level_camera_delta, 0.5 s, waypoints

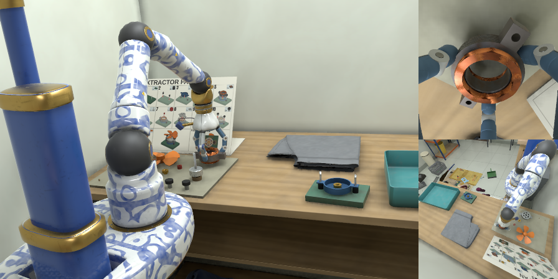R -56 544 1471, 1 100 -1, 31 1 95, 68, tips 0 -42 146, 36 21 146, -37 22 146. Base. Camera 595, -3 32 95, 99 10 0

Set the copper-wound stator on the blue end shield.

R601440411500505501485t500528491i466480485m534479485 B500500500
